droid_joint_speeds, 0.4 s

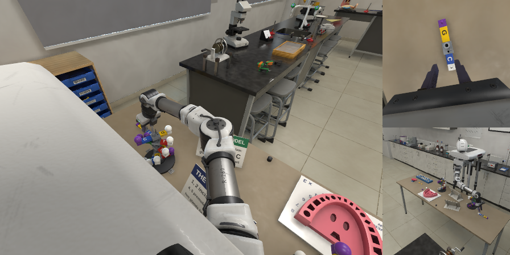R joints -35 87 -97 57 -87 62 0, 535 667 64, -3 34 -94, 100 3 -2, 40. Torso joints 684. Base. Head 44 43. Camera 230 58 661, 53 51 -68, 69 -72 0

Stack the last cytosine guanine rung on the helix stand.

[-0.04, -0.02, 0.01, -0.10, 0.02, 0.01, -0.07, 0.63, 0.000, 0.000, 0.000, 0.000, 0.00, 0.00]
